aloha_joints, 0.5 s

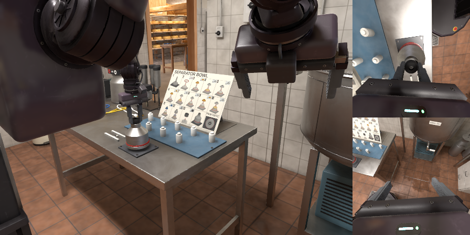R joints 154 2 79 143 84 28 -73, 272 -421 1154, 66 15 -73, 30 -95 8, 110. L joints 107 49 -127 107 -64 3 -138, 449 251 897, 0 0 -100, -97 23 0, 32. Torso joints 756. Base. Camera -118 -564 1250, 66 67 -34, 70 -71 -4
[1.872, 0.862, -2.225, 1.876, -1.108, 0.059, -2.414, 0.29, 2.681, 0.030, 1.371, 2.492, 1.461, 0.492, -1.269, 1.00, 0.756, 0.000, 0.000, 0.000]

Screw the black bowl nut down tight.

[1.870, 0.865, -2.219, 1.877, -1.117, 0.059, -2.377, 0.43, 2.681, 0.030, 1.372, 2.491, 1.461, 0.491, -1.268, 1.00, 0.756, 0.000, 0.000, 0.000]
